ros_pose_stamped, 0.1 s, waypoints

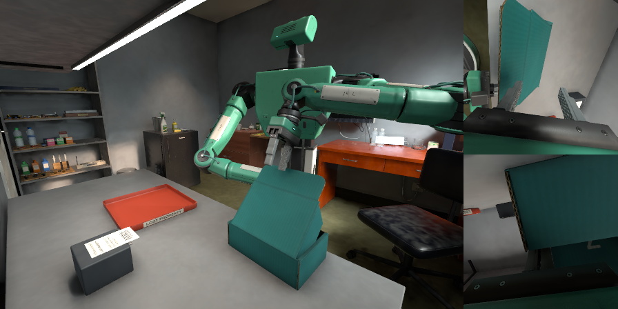R 504 -4 102, 96 -28 -7, 28 96 1, 2. L 539 78 263, 40 -12 -91, 88 -24 41, 66. Base. Camera 1099 256 429, -84 -48 -23, -49 87 -2
right_pose: {position: {x: 0.5043, y: -0.0041, z: 0.1022}, orientation: {x: 0.108, y: 0.724, z: -0.095, w: 0.675}}
right_gripper: {position: 0.0022}
left_pose: {position: {x: 0.5393, y: 0.0775, z: 0.2628}, orientation: {x: 0.777, y: 0.593, z: 0.125, w: 0.170}}
left_gripper: {position: 0.0658}
base: {forward: 0.0000, left: 0.0000, turn_left: 0.000}

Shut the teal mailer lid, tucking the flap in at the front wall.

right_pose: {position: {x: 0.5041, y: -0.0043, z: 0.1007}, orientation: {x: 0.108, y: 0.725, z: -0.094, w: 0.674}}
right_gripper: {position: 0.0000}
left_pose: {position: {x: 0.5269, y: 0.0823, z: 0.2459}, orientation: {x: 0.776, y: 0.595, z: 0.124, w: 0.168}}
left_gripper: {position: 0.0628}
base: {forward: 0.0001, left: 0.0001, turn_left: 0.000}
